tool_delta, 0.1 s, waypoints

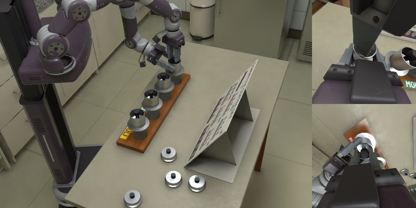R 15 976 1382, 0 100 0, 70 0 -71, 31. L 16 1018 1382, 84 44 -33, -37 0 -93, 59. Base. Camera 1137, -5 67 74, 100 7 0

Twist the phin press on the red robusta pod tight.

R500500501500500400500 L501500499501499500492 B500500500
